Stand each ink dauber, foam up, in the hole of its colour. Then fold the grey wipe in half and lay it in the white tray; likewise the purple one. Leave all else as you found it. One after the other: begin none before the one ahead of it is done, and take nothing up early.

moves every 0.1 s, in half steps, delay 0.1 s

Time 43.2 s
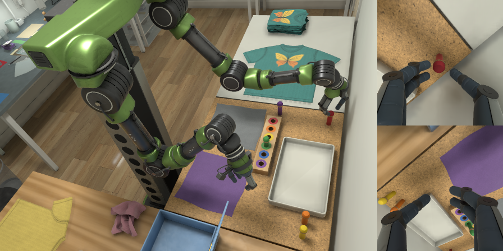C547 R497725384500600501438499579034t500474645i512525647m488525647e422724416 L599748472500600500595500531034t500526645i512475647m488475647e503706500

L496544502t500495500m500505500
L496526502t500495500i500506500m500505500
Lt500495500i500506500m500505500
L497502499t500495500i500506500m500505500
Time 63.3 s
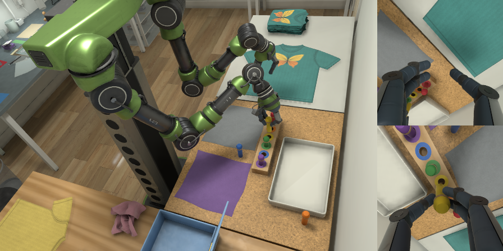C547 R532739457500600499432500573010t500486645i512513647m488513647e447715437 L539726519500600500594500534034t500526645i512475647m488475647e456725521

R497536499
R497516499
hold
hold
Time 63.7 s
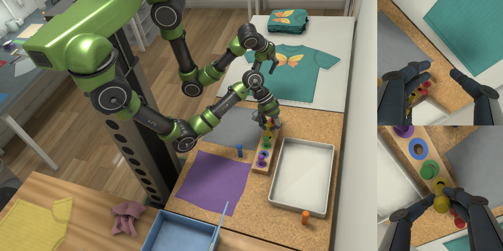C547 R532746458500600500432500573010t500486645i512513647m488513647e445716436 L539725519500600500594500534034t500526645i512475647m488475647e456725521

hold
hold
hold
R496498497
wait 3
R497506499
R497514499
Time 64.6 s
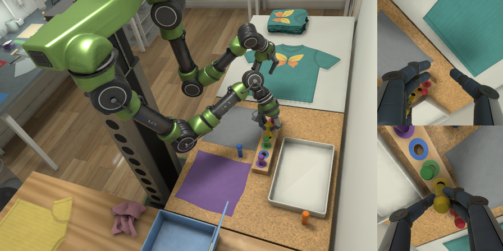C547 R532746457500600500432500573010t500486645i512513647m488513647e445716436 L539726519500600500594500534034t500526645i512475647m488475647e456725521

R496522497
R496524497
R496528497
R497530499t500507498i500494498m500493497
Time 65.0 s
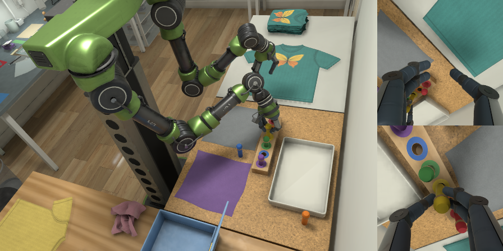C547 R531749457500600500432500573010t500486645i512513647m488513647e444717435 L539726519500600500594500534034t500526645i512475647m488475647e456725521

R496534497t500502499i500498499m500497499
R499526498t500499500i500501500m500501500
R499516498t500498500i500502500m500502500
Rt500497500i500503500m500503500
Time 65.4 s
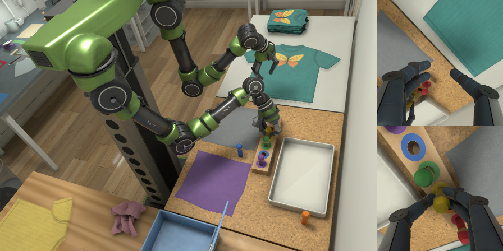C547 R532754457500600500432500573012t500485645i512513647m488513647e443717435 L539726519500600500594500534034t500526645i512475647m488475647e456725521

Rt500496500i500504500m500504500
Rt500489500i500511500m500512500
R497498499t500492500m500510500
Ri500507500
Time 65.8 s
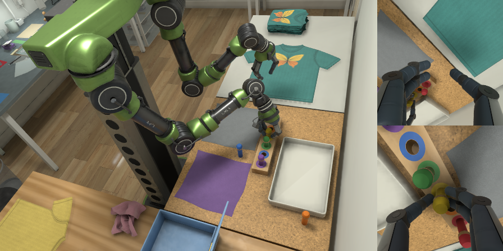C547 R532755457500600500432500573026t500477645i512520647m488521647e442717435 L539725519500600500594500534034t500526645i512475647m488475647e456725521

Rm500502500
R497486499
R497468499
R495438498
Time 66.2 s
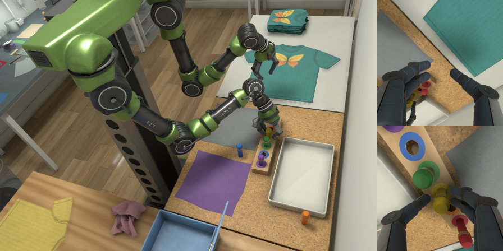C547 R531755457500600500432500573034t500474645i512525647m488525647e442717435 L539726519500600500594500534034t500526645i512475647m488475647e456725521

R492412497
R467414487
R433438470500496500500
R402470456499492503500
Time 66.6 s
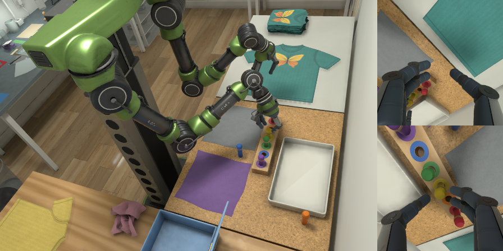C547 R529741456501600500431500573034t500474645i512525647m488525647e442718435 L539726519500600500594500534034t500526645i512475647m488475647e456725521

R385492448499490503500
R383502449501490502500
R388510451500492500500
R411518460500494500500
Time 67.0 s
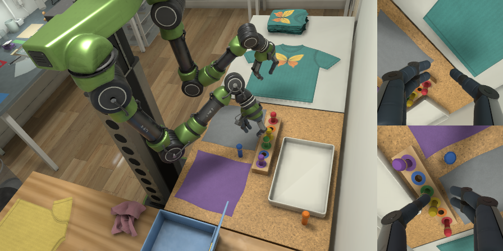C547 R512739448500600500428500569034t500474645i512525647m488525647e429722429 L538725518500600500594500534034t500526645i512475647m488475647e456725521

R438526472
R466524485
hold
R496506500
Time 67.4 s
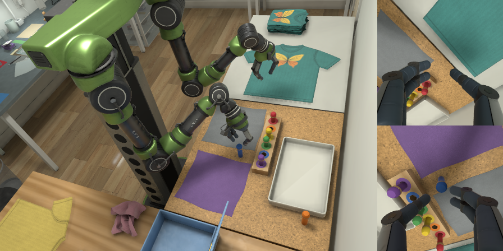C547 R499743443500600500426500567034t500474645i512525647m488525647e415725422 L538725518500600500594500534034t500526645i512475647m488475647e456725521

hold
hold
hold
R497498499
R497502499
